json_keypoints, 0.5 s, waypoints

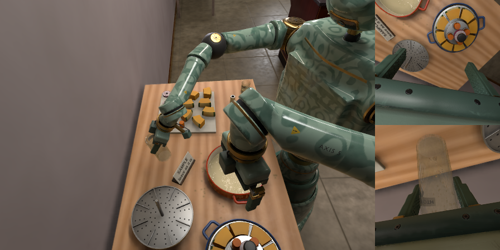R 656 -105 171, 41 -16 -90, 35 94 -1, 57. L 496 242 393, 0 0 -100, 0 100 0, 110. Base. Camera 648 454 867, -15 -65 -75, -95 30 -7
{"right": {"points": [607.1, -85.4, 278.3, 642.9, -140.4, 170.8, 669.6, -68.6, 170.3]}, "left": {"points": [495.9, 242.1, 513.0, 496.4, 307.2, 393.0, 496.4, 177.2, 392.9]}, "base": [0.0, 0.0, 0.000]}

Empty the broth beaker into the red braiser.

{"right": {"points": [619.6, -97.0, 185.3, 683.4, -152.2, 93.6, 703.1, -88.4, 93.2]}, "left": {"points": [495.7, 242.4, 513.0, 496.1, 307.4, 393.0, 496.2, 177.4, 393.0]}, "base": [0.1, -0.1, 0.000]}
